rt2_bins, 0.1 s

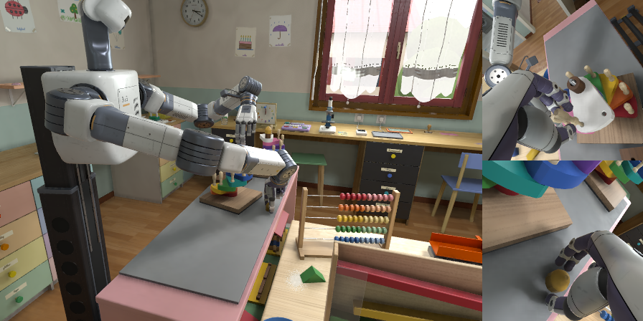R 591 34 825, 0 0 -100, -8 100 0, 41, tips 15 19 125, 24 75 125, 6 75 125, -10 41 66, -22 39 60. L 481 167 1029, 0 -1 -100, 11 99 -1, 15, tips 16 -32 124, 24 -63 125, 5 -62 125, -10 -42 57, -22 -42 51. Base. Camera 513 -939 1322, -3 95 -32, 100 3 1

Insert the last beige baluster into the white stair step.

0 128 128 128 128 128 128 146 128 128 128 128 128 128 128 128 128 128 128 128 128 128 128 128 128 136 128 128 128 199 128 128 128 128 128 128 128 128 129 128 128 129 128 128 128 128 128 128
